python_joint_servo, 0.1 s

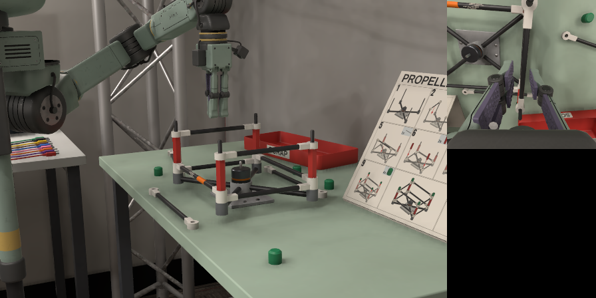R joints -26 108 66 109 -116 -105 98, 570 -227 183, -1 0 -100, 16 99 0, 24. Torso joints 578. Base. Camera -239 -1395 389, 57 80 -21, 81 -58 -3
arm.servo_j([-0.449, 1.883, 1.155, 1.908, -2.026, -1.832, 1.716])
arm.gripper.move(0.024)
torso.move(0.578)
base.move(0.000, 0.000, 0.000)

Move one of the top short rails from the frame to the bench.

arm.servo_j([-0.464, 1.885, 1.177, 1.917, -2.011, -1.809, 1.791])
